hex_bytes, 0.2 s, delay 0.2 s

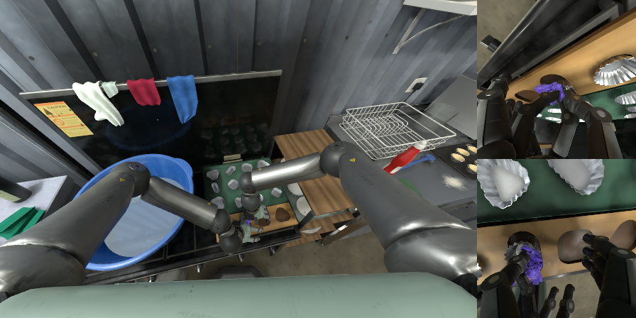R 83 781 272, 16 99 3, 97 -16 20, 85, tips 0 -52 145, 23 50 147, 0 51 147, -23 51 147. L 30 770 235, 23 86 45, -88 -1 47, 0, tips 0 18 145, 23 -77 146, 0 1 145, -23 -77 145. Base. Head -2 50. Camera 1520, 0 77 64, 100 0 0

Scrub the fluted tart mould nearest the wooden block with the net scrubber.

8036F27CC8078018004F98008008008008008008008008008008008008868B87BD800800800FFF80082681A8008008008007CD826800800800800800800800800
